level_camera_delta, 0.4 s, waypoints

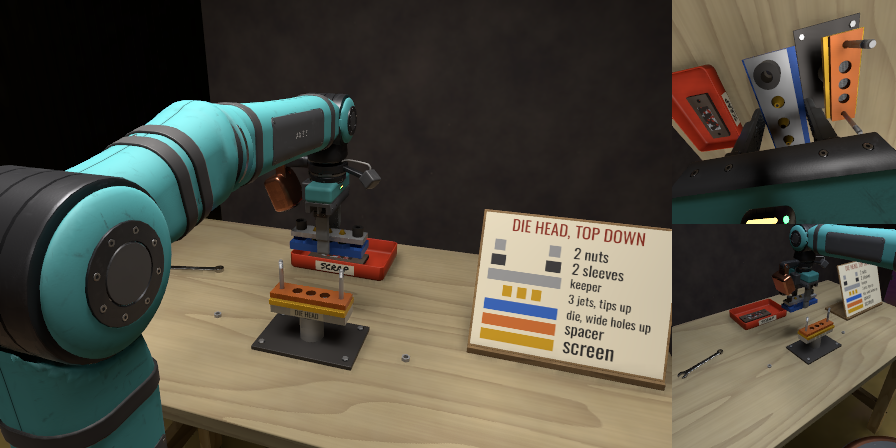R -13 364 815, 1 100 1, -31 2 -95, 52. Base. Camera 519, 0 38 93, 100 0 0

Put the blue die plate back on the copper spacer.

R475465425500501500490 B500500500
